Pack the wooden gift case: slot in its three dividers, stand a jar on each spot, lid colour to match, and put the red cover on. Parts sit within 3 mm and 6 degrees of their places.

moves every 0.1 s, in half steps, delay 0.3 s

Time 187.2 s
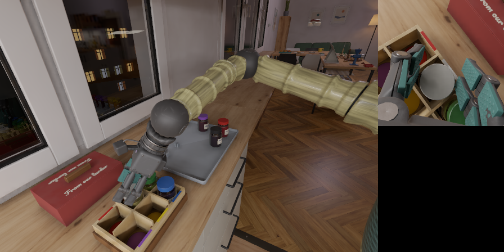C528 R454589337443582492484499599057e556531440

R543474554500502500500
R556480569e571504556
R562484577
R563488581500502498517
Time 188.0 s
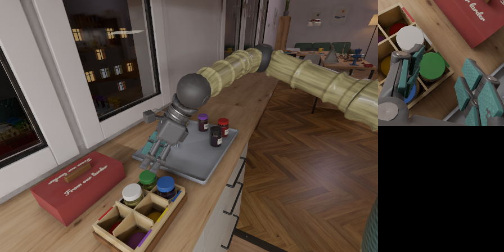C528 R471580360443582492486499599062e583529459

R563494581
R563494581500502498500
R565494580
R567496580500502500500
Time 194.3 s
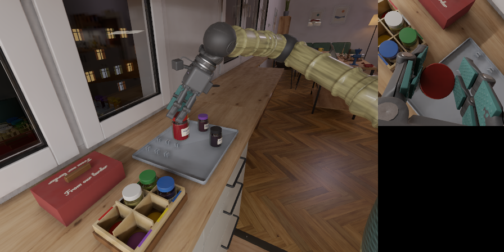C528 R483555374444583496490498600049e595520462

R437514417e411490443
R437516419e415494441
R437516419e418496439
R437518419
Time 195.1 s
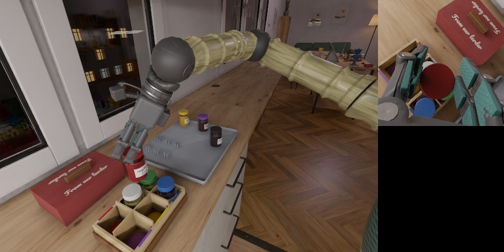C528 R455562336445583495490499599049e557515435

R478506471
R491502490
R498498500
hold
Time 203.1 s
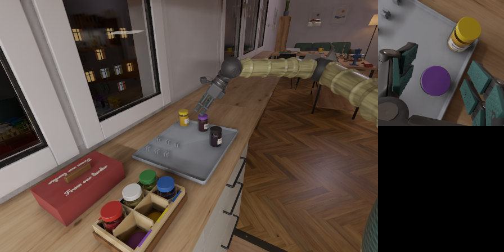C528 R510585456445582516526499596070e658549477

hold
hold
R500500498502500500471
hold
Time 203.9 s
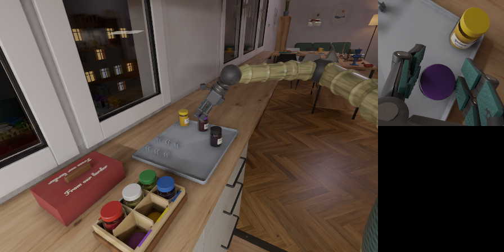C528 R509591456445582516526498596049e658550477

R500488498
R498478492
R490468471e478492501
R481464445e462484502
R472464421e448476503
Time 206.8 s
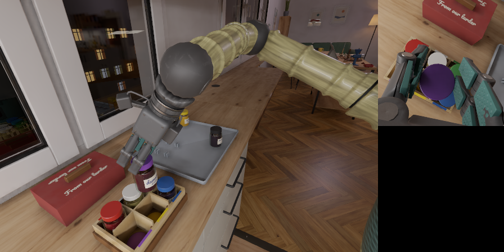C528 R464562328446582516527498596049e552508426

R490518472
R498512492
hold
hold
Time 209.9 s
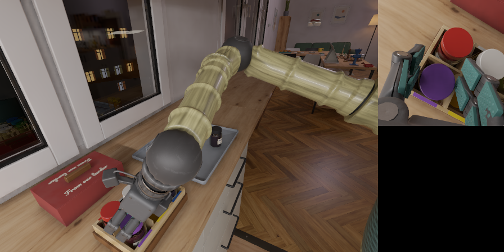C528 R460591315445582516526499596057e538520415

R500472506
R503470518
R508474542500498500500
R514478571500496500500
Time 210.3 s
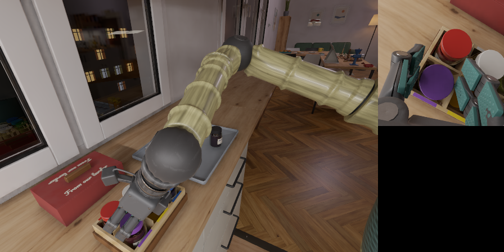C528 R460588316445582516526499596057e539518416

R517482593500494500500e563504579
R518484601500492500500e571512584
R518488603500492500517e579512586
R518488605500490500500e583514581
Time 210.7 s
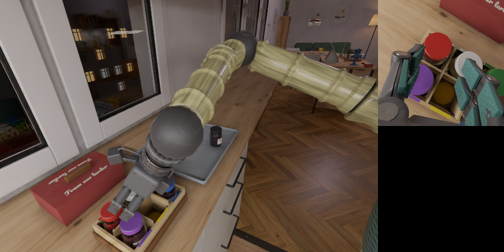C528 R462583328445582515524499597057e549517428

R518490605500490500500e584516575
R520492605500490500500e586518569
R520494603500490500500e588522565
R518494605500490500500e587524559
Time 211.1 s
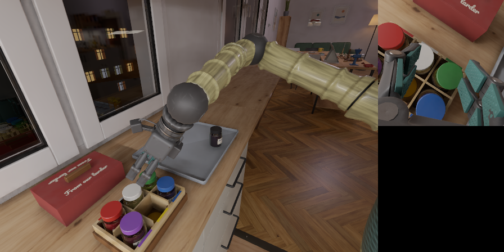C528 R465580351443582511517499599074e567520447

R518494605502490500500e587526555
R518494605502490500500
R520496605500490500500
R520496605500492500500
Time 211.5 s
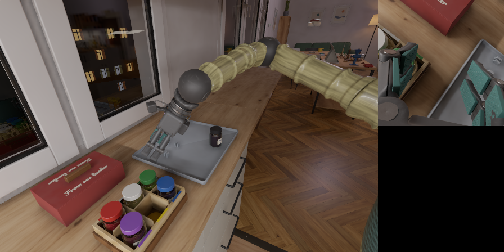C528 R469578375443582506509499600074e587525461

R518496603500492500500
R518496603500490500500e578532530
R518496605500490500500
R518498605500490502500
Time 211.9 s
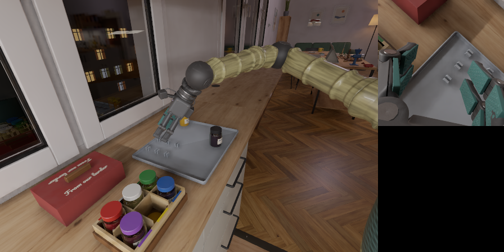C528 R473578398442582502502499600074e606531469

R518498605500490502500
R520500605500490500500
R520500603502490500500
R518502603502492500500
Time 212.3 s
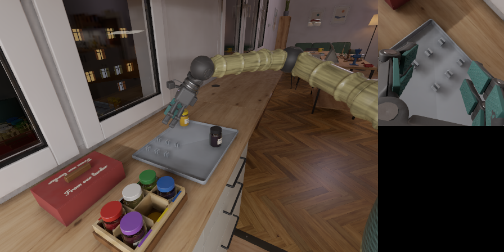C528 R477577422442581497493499600074e622537474

R518502603500492500500e542528508
R518504605500490500500
R518510601502492500500
R517512593502496500500
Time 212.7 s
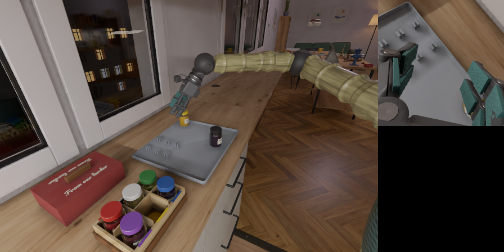C528 R481577446442581492486499599074e633542476

R514514571500498500500
R509516546
R503512522
R500504504502500500500
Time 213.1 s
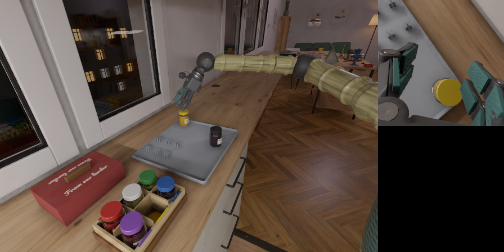C528 R484580467443581489480499598074e638545477

R500500498
hold
hold
hold
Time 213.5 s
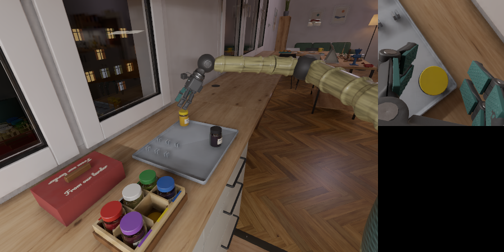C528 R485582472443581489480499598074e639546477

hold
R500498494
hold
hold
R500498498
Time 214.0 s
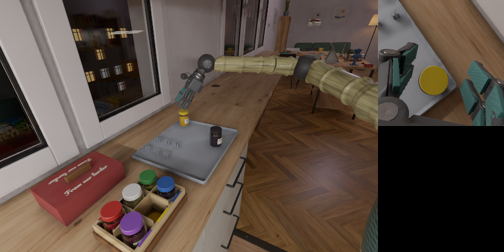C528 R485582472443581489480499598074e639546477

hold
R500500498
R498506498
R498516498500500500489
R500528498
R500534498
R500528498
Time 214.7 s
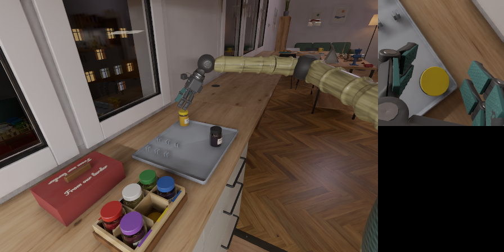C528 R485583472443581489480499598074e638546477

R500516498
R500506498
hold
R500500500500500500471
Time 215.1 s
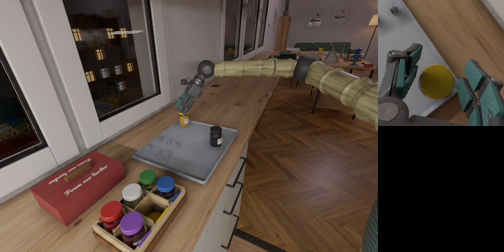C528 R485590471443581489480499598063e639547477

hold
hold
hold
hold
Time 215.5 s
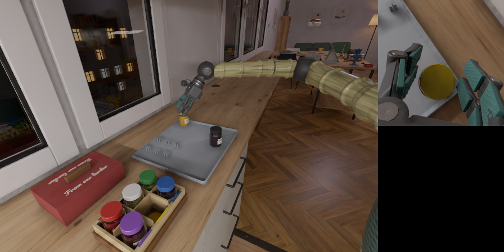C528 R485591472443581489480499598050e639547477

hold
R500488496
R500478492
R496468470
R493462444
R489462420
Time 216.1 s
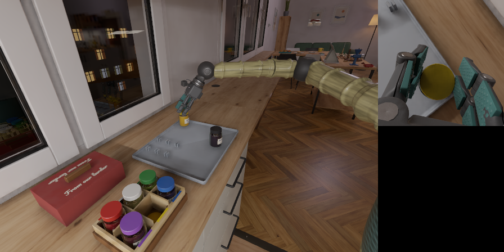C528 R485589471443581489480499598049e639547477

R489466404
R486468399e474488497
R486470399
R486472399
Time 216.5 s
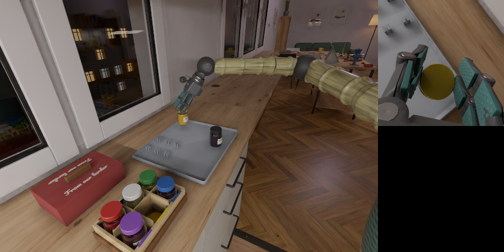C528 R483582458443581489480499598049e636543477

R488472397
R488474395500498500500
R486476397
R486478399e449480489
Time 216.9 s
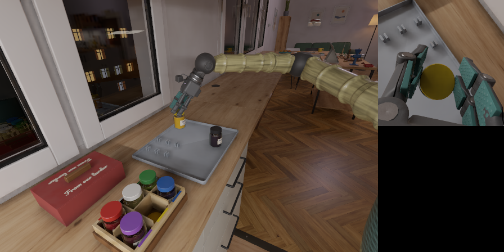C528 R481576436443581490480499598049e628539476

R486476399
R488478397
R486476397
R486478397
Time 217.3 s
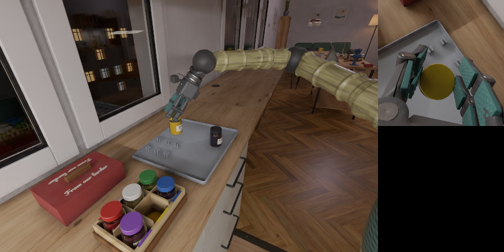C528 R478572413443581490480498598049e617534473

R486480397e434472474
R488482397
R488484397
R486482397
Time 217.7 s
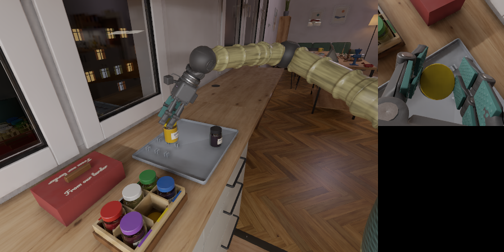C528 R475567390443581490480498598049e603526467

R486484397
R488488397e429472456
R488490397e429474452
R486492397e429474448
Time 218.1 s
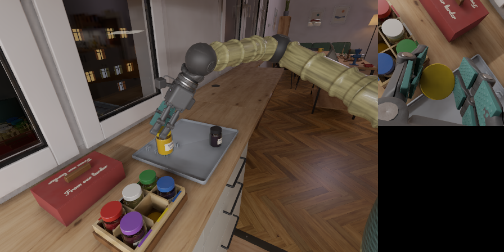C528 R472564367443581490480498598049e588518459

R486496397500498500500
R488504402
R491510416
R495516444
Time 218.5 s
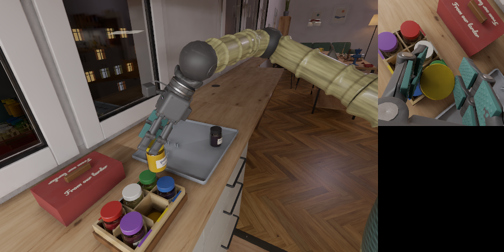C528 R470562345443581489480498598049e572512447

R496518472
R500512492
hold
hold
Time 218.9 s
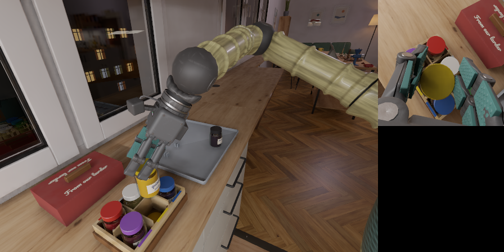C528 R468565329443581490479498598049e563510438

hold
R500508500
R500522500
R502540500
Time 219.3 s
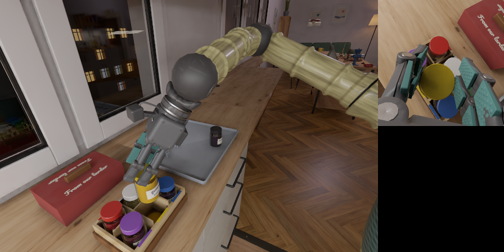C528 R468566328443581489479498598049e563510438

R502554500e488532505
R500562500
R502566500500500498500
R502556500
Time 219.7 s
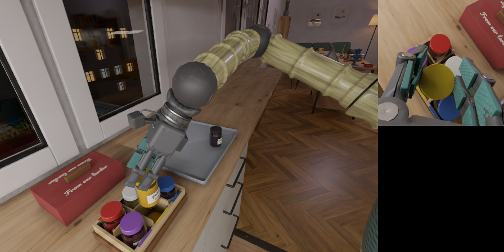C528 R468573328443581489479498598049e561515439

R502542500
R502528500
R502520498
R500510498
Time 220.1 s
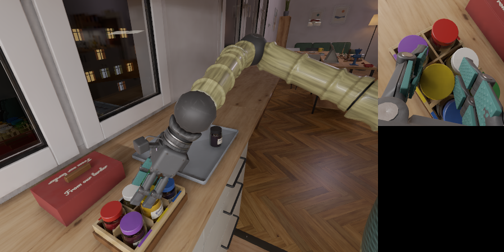C528 R468587329443581489479498598049e559521439

hold
hold
hold
hold
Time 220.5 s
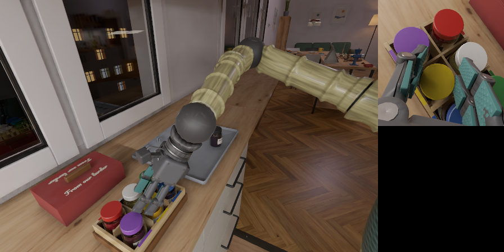C528 R468590329443582489479498598049e558522439

R502500502
hold
hold
R500500500
hold
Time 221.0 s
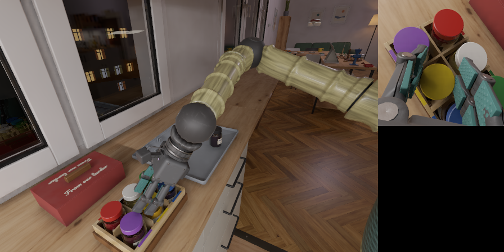C528 R468590329443581489479499598049e558522440

R500502500500500500510
R500502500500500500508
hold
hold
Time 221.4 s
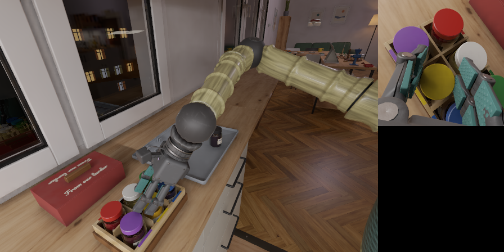C528 R468591329443581489479499598051e558522440

R500496498
R500484500
R498472500
R486466507500498500500
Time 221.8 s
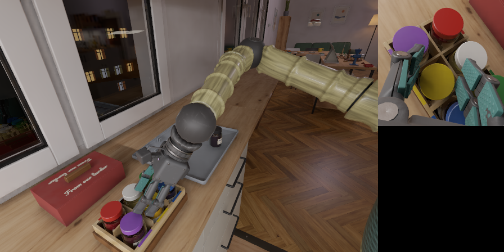C528 R468590329443581489479499598057e558522439

R469464516500494500493e506498506
R443466527500482502500
R424472536500470502500
R416478543498466500500
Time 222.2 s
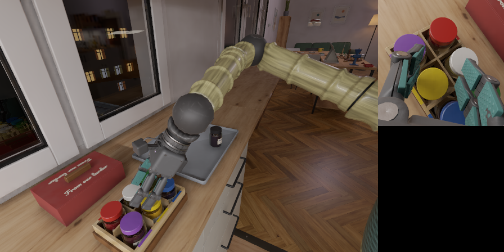C528 R465584330443582488477499597057e560520440

R414484543498464502500e494538508
R412488543500464502500e484548503
R412490545500464502500
R412492543500462504500
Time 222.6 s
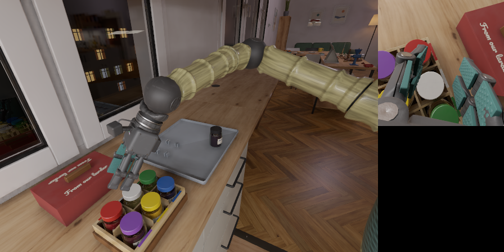C528 R447578339448581473453499588050e560525442

R414496543500462504500
R414498543500464502500
R414502543500466502500
R418510539500468504500
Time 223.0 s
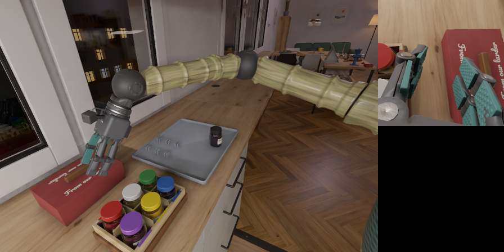C528 R427577348458581459430499571050e552536439

R426518536500472504500
R449522525500484502500
R473520512502494502500
R492510504
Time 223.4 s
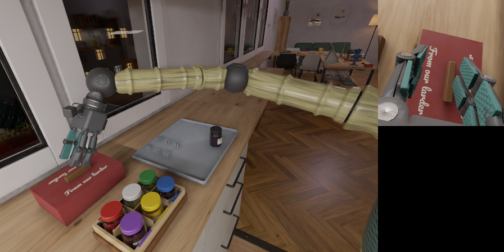C528 R409579357469580449414499552050e541546427

R500502500
hold
hold
R500508496
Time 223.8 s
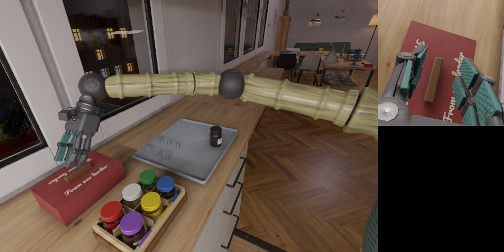C528 R406582359470580449413499549050e538548424

R502516492500500498479
R502530494
R500536498
R502532500
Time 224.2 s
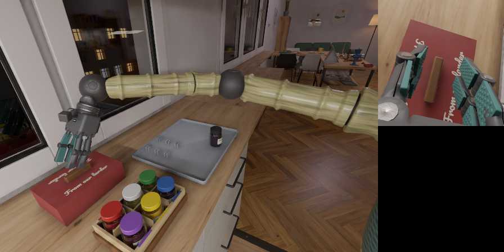C528 R406583358470580449413499549047e538548424

R502522498
R500510498
hold
hold
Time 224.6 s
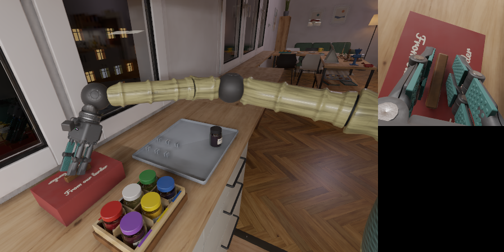C528 R406590358470580449413499549029e538552425

R500498500500500500471
hold
hold
hold
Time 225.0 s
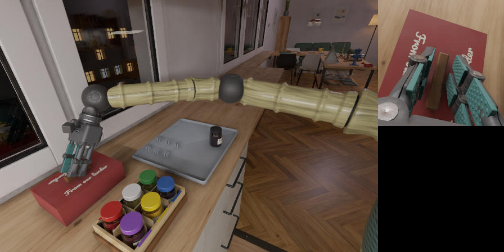C528 R406590358470580449413499549028e538552424

R502500498
hold
hold
hold
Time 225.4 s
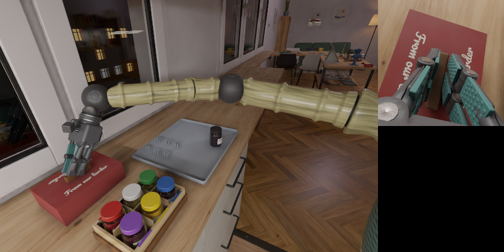C528 R406590358470580449413499549015e538552424

R500484500
R502466498
R514440491
R531420484
R551416475
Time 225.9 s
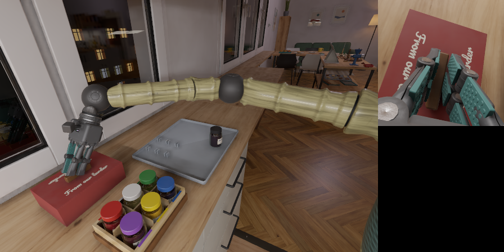C528 R406588358470580449413499549015e538550424

R570426466
R582444461
R590456457
R595468453e544484542
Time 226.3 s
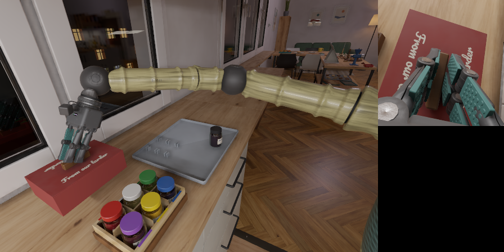C528 R414572354470581449413499550015e544541430

R597474452
R597484452
R597490452498498500500
R593500453
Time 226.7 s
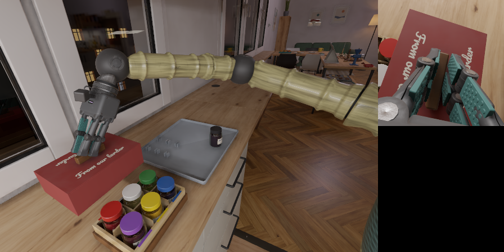C528 R435563344469581449413498550015e554535440

R584508457
R558514471
R533514482
R516510491
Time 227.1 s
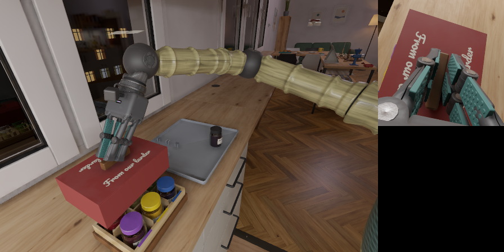C528 R456562335469580449413498550015e562532446

hold
hold
hold
R502512498502500500500
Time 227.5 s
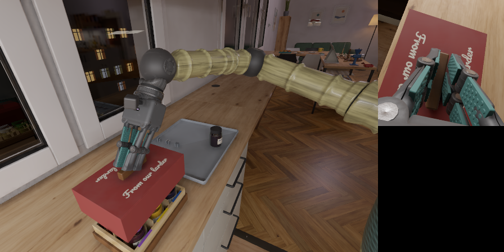C528 R462565331469580448413499549015e564532448

R502528494504500500500
R502540494504500500500
R502544496506500502500
R502536498
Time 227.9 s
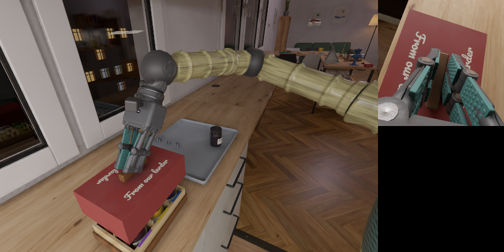C528 R463568331470581450413498549015e563533447

R502526500
R500516502
R498510504
R498508504
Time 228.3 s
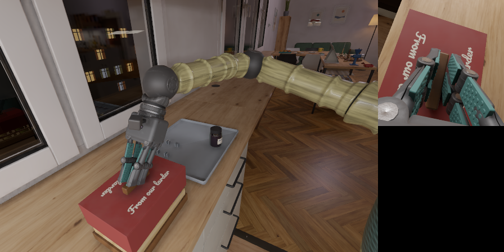C528 R463576331469582452413496549015e563535447

R500510502498500498500
R498514502496500498500
R498518502496500498500
R500518502
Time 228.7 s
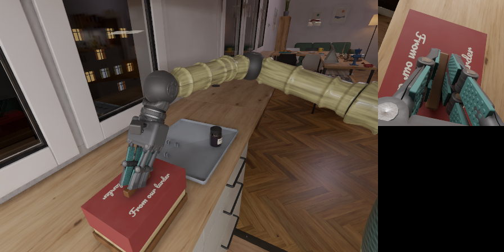C528 R463579331470582451413497549015e563536448

R500518500e500518504
R500514498
R500510500
R502504500
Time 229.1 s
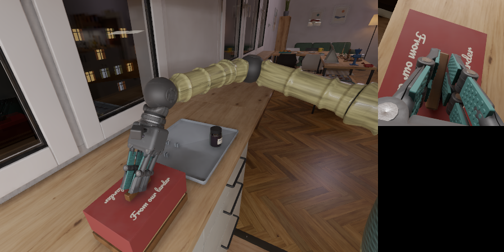C528 R462583332470581449413499549015e563540449

R502502500500500500500
hold
hold
R500502498500500500520
